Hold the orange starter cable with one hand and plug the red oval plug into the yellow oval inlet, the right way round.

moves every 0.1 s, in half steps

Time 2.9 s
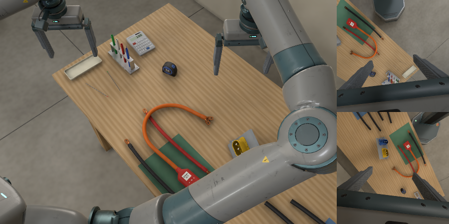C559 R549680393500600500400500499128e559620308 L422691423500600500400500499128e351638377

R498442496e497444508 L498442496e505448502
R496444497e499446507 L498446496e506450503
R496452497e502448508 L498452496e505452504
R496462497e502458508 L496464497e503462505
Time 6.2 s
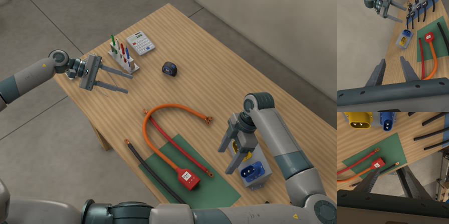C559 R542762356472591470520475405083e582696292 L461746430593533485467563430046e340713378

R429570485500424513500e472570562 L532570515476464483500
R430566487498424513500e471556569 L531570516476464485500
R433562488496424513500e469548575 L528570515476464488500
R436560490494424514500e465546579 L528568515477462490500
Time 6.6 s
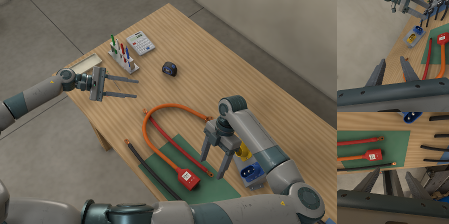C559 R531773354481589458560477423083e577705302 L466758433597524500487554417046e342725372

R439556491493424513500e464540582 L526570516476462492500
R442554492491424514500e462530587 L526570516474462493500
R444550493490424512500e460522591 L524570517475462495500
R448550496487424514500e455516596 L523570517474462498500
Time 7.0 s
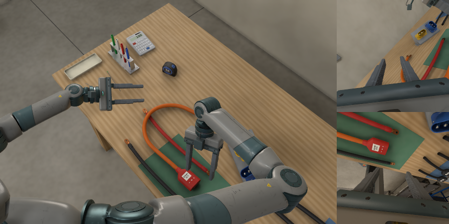C559 R522782354494585448588480457083e572711315 L470770436596522517507542410046e345734367

R452548498484424513500e451510600 L522570516473462500500
R455548501481426512500e445506606 L520572517471462501500
R462548504481426512500e440500606 L520574517472460503500
R465550507481426510500e431496610 L518574518471460504500
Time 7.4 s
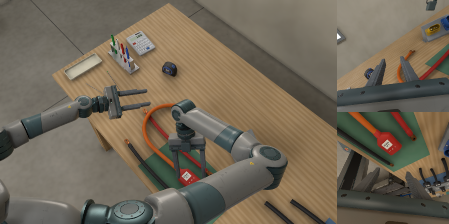C559 R515791354512580441599484499083e563712332 L474782439590527533526528407046e349738365

R472550510478426509500e423492612 L517576516468460508500
R476552515475428509500e412490616 L515578515467460510500
R482552521472428508500e403486616 L515578515466460513500
R489554526471428504500e390498609 L511582517463460515500
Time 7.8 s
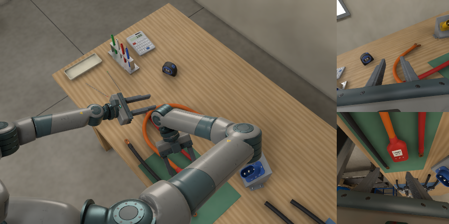C559 R511800357533572439591492540083e550711350 L478795442580538546545512411046e357733369

R494552532471430501500e384502601 L508582516462462518500
R500546534474440498500e392512579 L504574516465466519500
R503536532479452495500 L500558513471472518500
R502522521 L497534511482480514500
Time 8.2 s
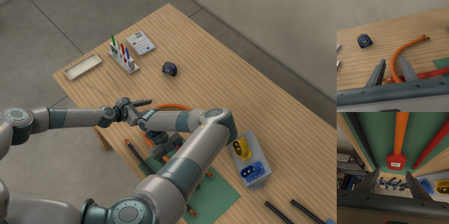C559 R512807362553562443574500568083e534712364 L479807445567554551560501420046e371722374

hold
L496502500496496505500
hold
L498498496
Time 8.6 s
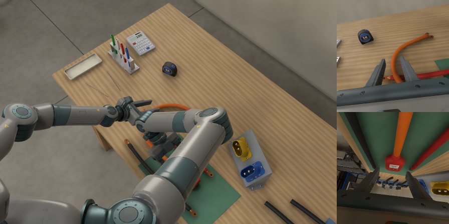C559 R512808363555561444571500570083e530713365 L479808445564557551562500422046e376718376

hold
R499498498500498500500
L498496496
L497494495
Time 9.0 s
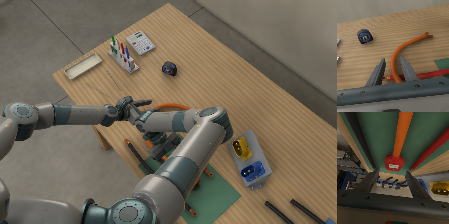C559 R512808363556561444571500571083e530713365 L479808445564557551562500422046e376718376

L496494493
hold
hold
hold
R499510498 L495508503500498500500
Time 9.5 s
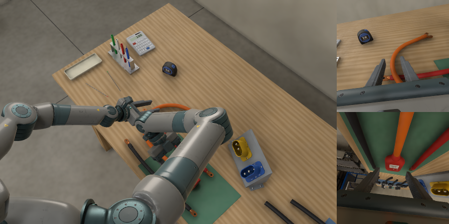C559 R512808363556561444571500571083e530713365 L479808445564557551562500422046e376718376

R499522498 L491520505500496500500
R499534498502502499500 L489536506500494500500
R499540498 L491542505
R499540498 L494544501
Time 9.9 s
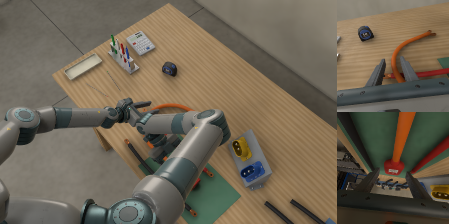C559 R512813363556561444571500570083e528716365 L478813446563558552564500423046e378722373

R499534498 L496536500
R498526496 L496526497
R497516499 L495518496
hold
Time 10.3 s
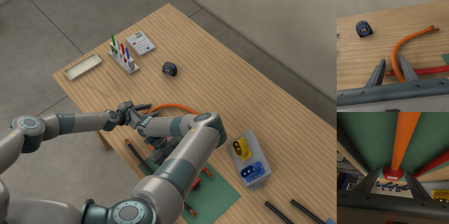C559 R512818363556561444571500570083e526719364 L477818446563557552564500423046e380728369

R499502498
hold
hold
R498498496500500500460 L499496498502500499460
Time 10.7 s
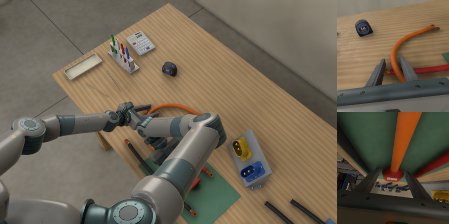C559 R512819363556562444571499570083e526720364 L477819446563557552564500423046e380729369

R498498496500500500460 L499496498500500500460
R496498497500500500460 L496496500500498500473
R500498496500500500490
R502498495500500500490
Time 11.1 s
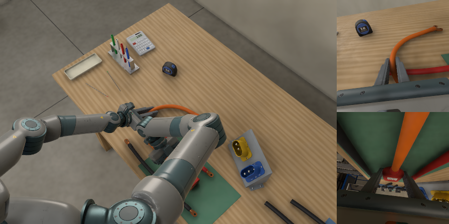C559 R512819364555562444571499570063e526720364 L478819446562557553565499424019e381729369

R502498495500500500490
hold
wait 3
R503486496 L495482503
R504474500503498501500 L497464506503504501500
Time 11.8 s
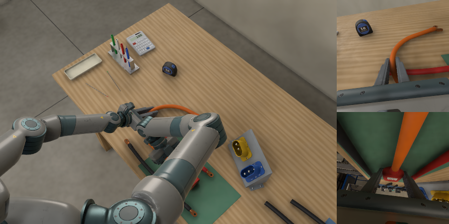C559 R512818364555562445571500570063e526720364 L478818446562558553566499424019e381728369

R512458505510498502500 L500428509505504502500
R517450511520496503500 L502394508510506502500
R524450517530492502500 L502366504514506502500
R528452519536490499500e557442488 L501352497518508500500
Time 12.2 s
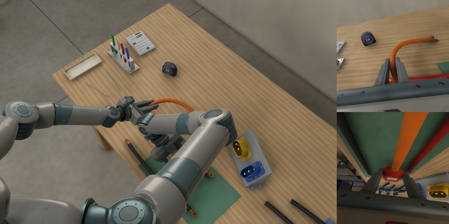C559 R514811367556570454569492572063e533713363 L479803447562555556565504424019e377717376

R530458523542490498500 L504346491520510499500
R531460524544490497500 L506344486521510498500
R531464524546492498500 L514346479521512498500
R533466524547492500500 L517346473521512498500
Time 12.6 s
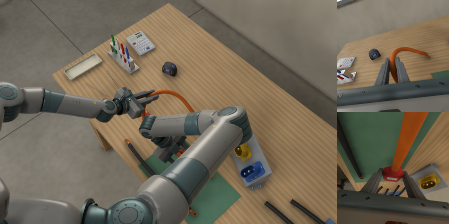C559 R519806371558578476565474572063e542705360 L482780444565548559562512422019e371701383

R534468523548494502500 L525350466522514500500
R535470524548496502500 L531352459522514500500
R535472524549498504500 L537356454522516500500
R535472524549498504500 L541360449524518499500
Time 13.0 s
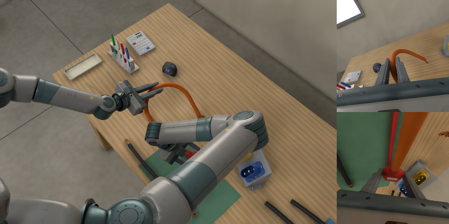C559 R524801376556583499564457564063e552700354 L488758437569541560557521420019e369686386

R535474524550500505500 L549364443523520501500
R535474524550502505500 L556368439523520501500
R535476524551504507500 L562374434523522501500
R536476522551506507500 L568380431523524501500
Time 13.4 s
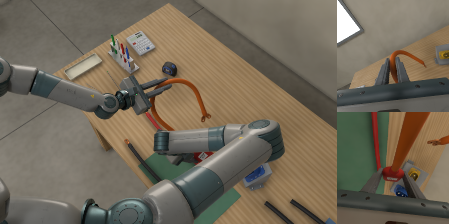C559 R529798381553582522566444549063e560697345 L498738427575533558549531419019e373674387

R536478522549508508500 L573388428524524503500
R535478520549510508500 L579394423524526503500
R535480520549512511500 L583402421524526503500
R536480517549514511500 L583410418524528503500
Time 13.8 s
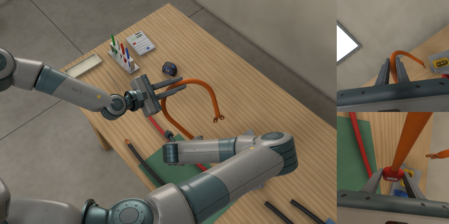C559 R534794385550576541572437529063e567697335 L511723415582526551538541417018e380664385

R536480517548516509500 L585418417525528505500
R535482515546518510500 L583424416527530504500
R534482514545522508500 L579434414527530504500
R534484509546524505500 L572442413529530503500
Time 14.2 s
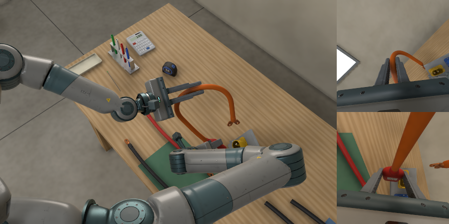C559 R540792388550567554578437505063e571698328 L525713402589521541525553419018e390658382

R531484508546524501500 L559454410528530501500
R530488505545526499500 L545460409528530501500
R526488502543526496500e481538512 L534470410529530499500
R524490499545528495500 L524476408529530499500
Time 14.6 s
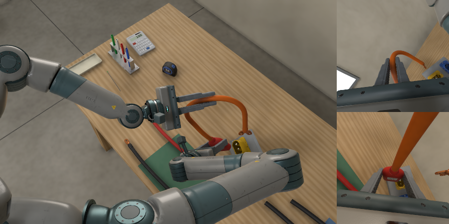C559 R544789389558553562577440479063e570703326 L533708387595515529513565425018e395658381

R523490497544528493500 L520488408528528497500
R521492493544528493500 L515494408526528498500e509530500
R519494493542528494500 L512502410526526498500e504546503
R518494491543528496500 L507506410526526498500
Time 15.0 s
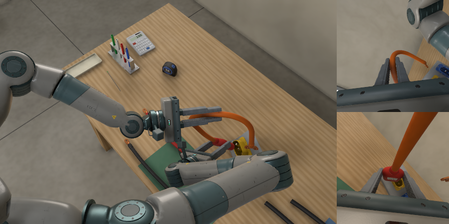C559 R548789389569537563571446454063e566710328 L537709373598509516503575433018e396663381

R515494490543528496500 L504512412526524498500
R512496489543528496500 L501514416526524498500
R508496489537526497500e471566488 L498516431521520498500
R504498491530524498500e478580453 L493516447518516500500
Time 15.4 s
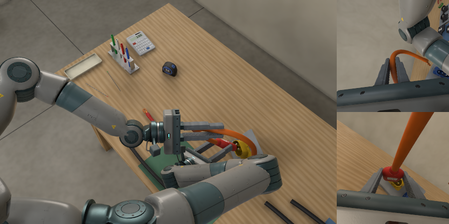C559 R550788387578523558562458434063e561719329 L537712361600506504497583444018e396670381

R504496491526522498500e482590426 L490514460515514499500
R505496488526522498500e476596415 L489516465515514499500
R507496487528524497500e464602410 L485522463517516498500
R507496487532528497500e448608414 L482526462519516497500
